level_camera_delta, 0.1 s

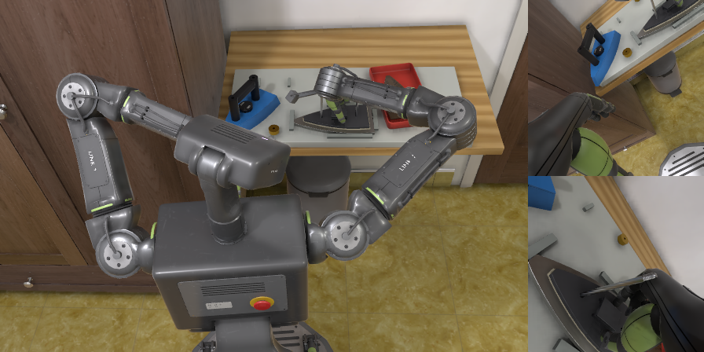R 139 1014 1061, 28 96 -1, 2 0 100, 21, tips 15 22 124, 15 72 126, 6 43 73, -10 41 62, -22 40 56. L -127 942 779, 0 99 -12, 4 -12 -99, 96, tips 15 12 123, 21 -106 124, 4 -106 125, -13 -107 122, -28 -104 102. Base. Camera 1074, -5 77 64, 100 7 0

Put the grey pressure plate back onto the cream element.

R500500500500500500499t500501500i500499500m500500501r500500504l501500503 L500500500 B500500500
